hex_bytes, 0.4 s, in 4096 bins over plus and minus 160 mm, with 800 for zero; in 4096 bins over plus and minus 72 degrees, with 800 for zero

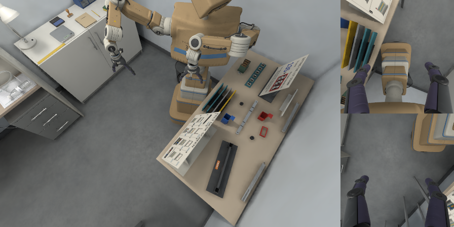R -367 868 716, 0 100 0, 98 0 -22, 126, tips 0 -74 146, 0 74 147. L 94 894 645, 0 100 0, -98 0 18, 126, tips 0 72 146, 0 -71 147. Base. Camera 1149, -5 91 41, 100 5 0

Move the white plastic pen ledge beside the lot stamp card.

7FD80A7FC8008008000008008008008008008008FC3DB93B81C7E966441F8007878048008B7805800800800
